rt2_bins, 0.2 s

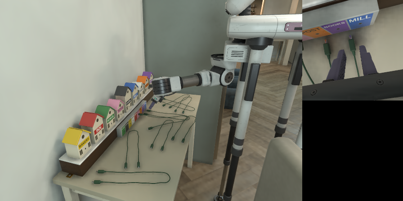R 698 -106 44, 50 0 -87, 1 -100 0, 28. Base. Camera 257 1086 642, 32 -86 -40, -94 -34 -3

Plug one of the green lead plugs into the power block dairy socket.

0 134 129 120 128 128 130 203 128 128 128
